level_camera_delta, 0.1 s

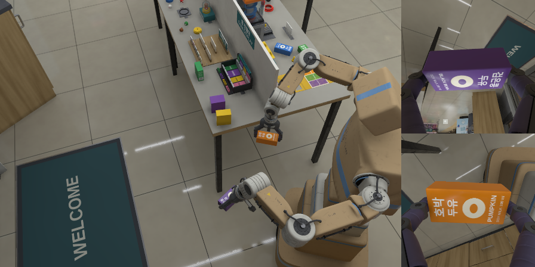R 253 1490 1035, 0 100 0, 97 0 -25, 98, tips 0 -58 147, 0 57 147. L 53 1422 678, -27 92 28, -73 0 -69, 98, tips 0 57 147, 0 -58 147. Base. Camera 2342, -4 81 58, 100 5 0

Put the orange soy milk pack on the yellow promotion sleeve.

R498500499500500500485t500510500i500486501 L498501499500500500485t500491501i500515501 B497498500
